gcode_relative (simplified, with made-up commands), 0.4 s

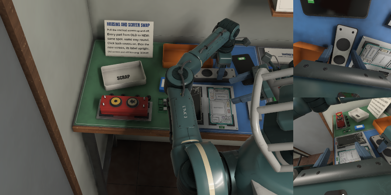R 365 4 148, 20 84 -51, 97 -24 -1, 78. L 560 -22 39, 1 0 -100, -98 19 -1, 60. Base. Camera -308 417 1010, 62 -11 -77, -17 -98 0

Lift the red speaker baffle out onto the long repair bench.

T2 G91 G1 X-4.9 Y15.3 Z25.9 A0.0 B0.0 C0.0 S74.7
